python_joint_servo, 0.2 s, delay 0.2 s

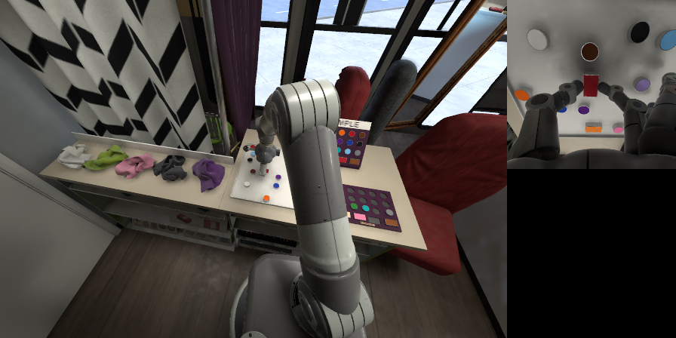R joints -26 37 -10 101 -4 49 4, 597 169 45, 2 0 -100, 99 -10 2, 25, tips 0 -27 176, 30 120 161, 0 21 178, -30 119 162. Torso joints 759. Base. Camera 16 165 772, 62 6 -78, 10 -99 0
arm.servo_j([-0.445, 0.640, -0.177, 1.760, -0.077, 0.856, 0.069])
arm.gripper.move(0.025)
arm.move_thumb(0.000, -0.027, 0.176)
arm.move_index(0.030, 0.120, 0.161)
arm.move_middle(0.000, 0.021, 0.178)
arm.move_ring(-0.030, 0.119, 0.162)
torso.move(0.759)
base.move(0.000, 0.000, 0.000)

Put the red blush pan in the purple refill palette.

arm.servo_j([-0.354, 0.520, -0.188, 1.909, -0.079, 0.822, -0.028])
arm.gripper.move(0.010)
arm.move_thumb(0.000, -0.025, 0.175)
arm.move_index(0.030, 0.114, 0.165)
arm.move_middle(0.000, 0.018, 0.177)
arm.move_ring(-0.030, 0.113, 0.165)
